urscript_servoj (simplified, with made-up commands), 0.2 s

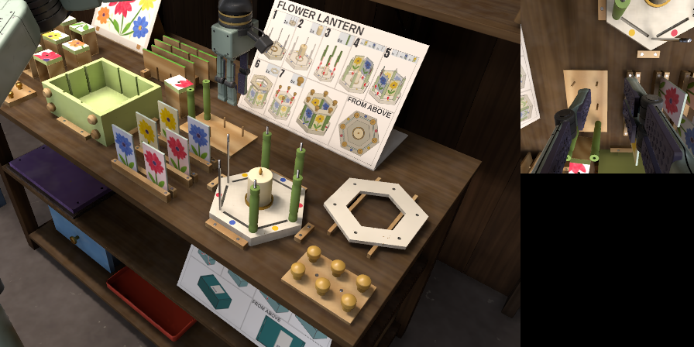R joints -16 104 84 87 77 96 40, 708 -274 190, 0 -1 -100, -92 40 0, 36. Torso joints 619. Camera -140 -526 701, 75 17 -64, 25 -97 4
servoj([-0.2711, 1.8092, 1.4631, 1.5227, 1.3359, 1.6801, 0.7007])
rq_move(178)
set_torso([0.619])

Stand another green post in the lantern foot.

servoj([-0.3520, 1.8021, 1.4612, 1.4969, 1.3469, 1.6904, 0.8073])
